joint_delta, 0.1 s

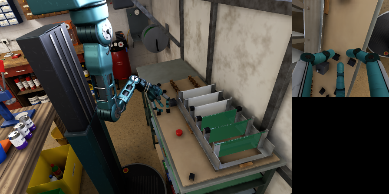R joints -70 -17 114 -61 -82 -101, 302 171 99, 39 -3 -92, -91 13 -39, 32, tips 0 -25 152, 21 12 152, -21 12 152. Torso joints 829. Base. Camera 307 -666 766, -10 82 -57, 99 3 -14

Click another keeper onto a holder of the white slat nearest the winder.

R350504401401457630501t500501500i500500500m500500500 B500500500
